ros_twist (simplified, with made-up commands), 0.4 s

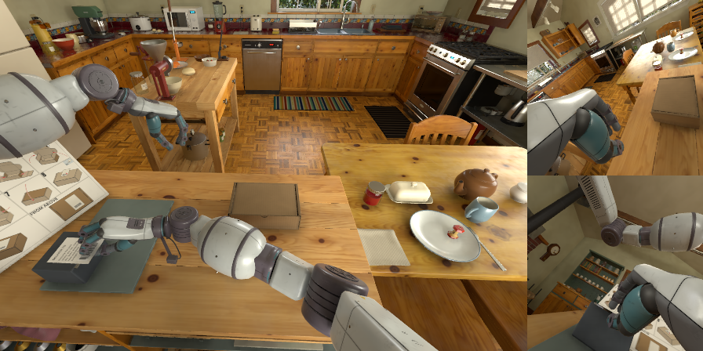R 416 529 92, -32 81 -50, -17 47 87, 10, tips 22 42 153, 30 71 155, 6 73 154. L 732 394 250, 2 -9 -100, -78 62 -7, 19, tips 22 -38 153, 30 -78 155, 6 -78 155. Base. Head 9 41. Camera 164 13 648, 74 11 -66, 15 -99 0

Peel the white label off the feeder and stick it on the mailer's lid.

right_twist: {linear: {x: 0.001, y: -0.005, z: -0.005}, angular: {x: 0.00, y: 0.00, z: 0.00}}
right_gripper: {position: 0.000}
right_thumb: {thumb_x: 0.000, thumb_y: 0.005, thumb_z: 0.000}
right_index: {index_x: 0.000, index_y: -0.007, index_z: 0.001}
right_middle: {middle_x: 0.000, middle_y: -0.016, middle_z: 0.000}
left_twist: {linear: {x: 0.000, y: 0.000, z: 0.000}, angular: {x: 0.00, y: 0.00, z: 0.00}}
left_gripper: {position: 0.019}
left_thumb: {thumb_x: 0.000, thumb_y: 0.000, thumb_z: 0.000}
left_index: {index_x: 0.000, index_y: 0.000, index_z: 0.000}
left_middle: {middle_x: 0.000, middle_y: 0.000, middle_z: 0.000}
cmd_vel: {linear: {x: 0.000, y: 0.000}, angular: {z: 0.000}}
head: {pan: 0.00, tilt: 0.00}
